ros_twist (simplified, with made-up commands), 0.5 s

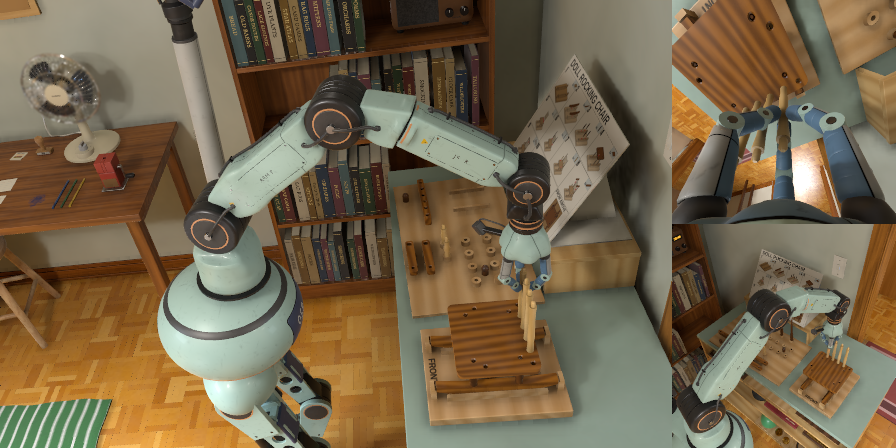R 589 -122 221, 0 0 -100, 87 50 0, 8, tips 0 -12 146, 10 5 146, -10 6 146. Base. Camera 379 -1042 1165, -11 77 -63, 99 2 -15

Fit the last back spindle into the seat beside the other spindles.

twist: {linear: {x: 0.000, y: 0.000, z: 0.000}, angular: {x: 0.00, y: 0.00, z: 0.00}}
gripper: {position: 0.029}
thumb: {thumb_x: 0.000, thumb_y: -0.042, thumb_z: 0.011}
index: {index_x: 0.046, index_y: 0.029, index_z: 0.019}
middle: {middle_x: -0.049, middle_y: 0.029, middle_z: 0.019}
cmd_vel: {linear: {x: 0.000, y: 0.000}, angular: {z: 0.000}}
